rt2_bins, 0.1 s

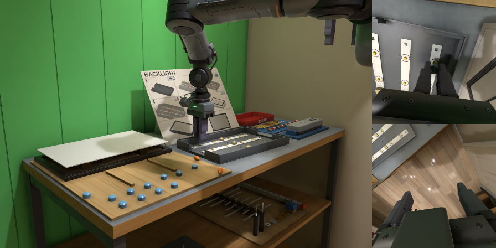R 318 -55 369, 0 0 -100, 0 -100 0, 94. L 527 338 44, 0 0 -100, 94 34 0, 16. Base. Camera -516 736 342, 93 -31 -22, -31 -95 0

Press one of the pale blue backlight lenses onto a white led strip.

0 128 128 128 128 128 128 0 128 128 123 128 128 128 255 128 128 128
